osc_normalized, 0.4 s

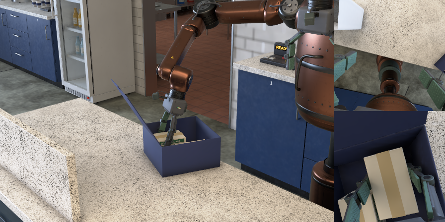R 482 -513 79, 29 -11 -95, -37 -93 -1, 79. L 501 141 496, 0 0 -100, 0 -100 0, 138. Camera 1625 819 880, -61 -70 -36, -75 66 -2

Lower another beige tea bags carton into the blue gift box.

[0.000, 0.001, -0.051, -0.008, 0.011, 0.000, -0.25, 0.000, 0.000, 0.000, 0.000, 0.000, 0.000, -1.00]
